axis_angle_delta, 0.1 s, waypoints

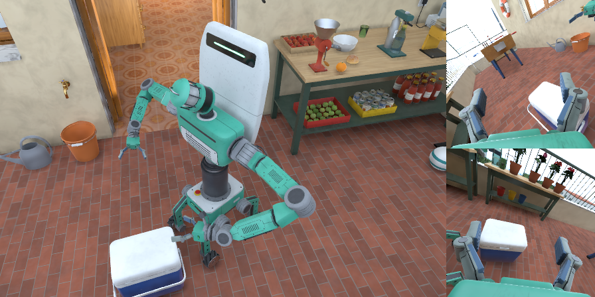R 368 -270 725, 57 78 -25, 82 -55 15, 116. L 467 297 777, 54 -83 -12, -83 -51 -24, 116. Base. Camera 840 1017 1969, -49 -55 -68, -74 67 -1

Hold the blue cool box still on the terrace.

right position: 0.1 -0.2 0.0; rotation: 0.98 0.05 0.17 0.2
left position: 0.1 -0.1 0.0; rotation: 0.98 0.16 0.10 0.2
base: 1.8 -3.7 6.1
